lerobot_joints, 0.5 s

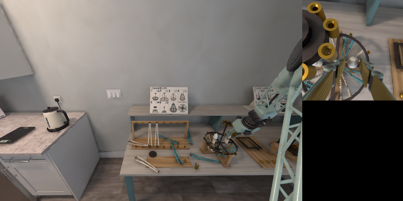R joints 41 44 104 55 18 93, 760 -516 203, 43 -4 -90, -8 -100 1, 42. Torso joints 166. Base. Camera 72 209 881, 91 -1 -42, -1 -100 0
{"j1.pos": 40.7, "j2.pos": 43.9, "j3.pos": 104.1, "j4.pos": 54.8, "j5.pos": 17.9, "j6.pos": 92.9, "grip.pos": 24, "t1.pos": 166.4, "forward.pos": 0.0, "left.pos": 0.0, "turn_left.pos": 0.0}

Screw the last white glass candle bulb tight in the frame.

{"j1.pos": 44.7, "j2.pos": 49.6, "j3.pos": 89.3, "j4.pos": 38.1, "j5.pos": 44.1, "j6.pos": 69.1, "grip.pos": 24, "t1.pos": 166.4, "forward.pos": 0.0, "left.pos": 0.1, "turn_left.pos": 0.0}
